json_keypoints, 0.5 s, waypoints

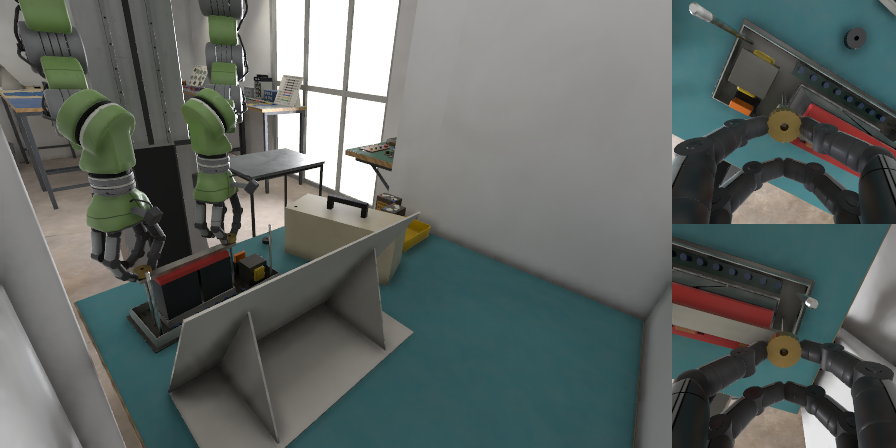R 470 -234 138, 0 0 -100, 37 -93 0, 20, tips 19 -18 146, 18 18 146, -18 5 141, -18 -5 141. L 460 -59 139, 0 0 -100, 53 -85 0, 20, tips 19 18 146, 18 -18 146, -18 -5 140, -18 5 140. Base. Camera 1054 -349 494, -59 67 -45, 72 69 7
{"right": {"points": [470.9, -234.3, 258.2, 463.1, -215.6, 138.3, 477.8, -253.0, 138.2], "thumb": [18.8, -17.7, 146.1], "index": [18.4, 18.5, 146.1], "middle": [-18.4, 4.7, 140.7], "ring": [-18.4, -4.9, 140.8]}, "left": {"points": [460.1, -58.4, 259.2, 470.6, -75.5, 139.2, 449.6, -41.6, 139.2], "thumb": [18.6, 17.7, 145.7], "index": [18.4, -18.2, 145.6], "middle": [-18.4, -4.6, 140.3], "ring": [-18.4, 4.7, 140.3]}, "base": [0.0, 0.0, 0.000]}

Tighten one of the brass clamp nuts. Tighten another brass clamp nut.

{"right": {"points": [473.0, -216.2, 258.8, 480.7, -206.1, 138.8, 465.2, -226.3, 138.8], "thumb": [18.5, 8.1, 133.1], "index": [18.4, -18.6, 126.3], "middle": [-18.4, -16.2, 128.5], "ring": [-18.4, 15.9, 128.6]}, "left": {"points": [459.6, -39.9, 259.5, 453.6, -51.1, 139.6, 465.0, -28.7, 139.5], "thumb": [18.8, -14.4, 128.7], "index": [18.4, 24.6, 118.7], "middle": [-18.4, 23.3, 122.0], "ring": [-18.4, -23.3, 122.0]}, "base": [0.0, -0.2, 0.000]}
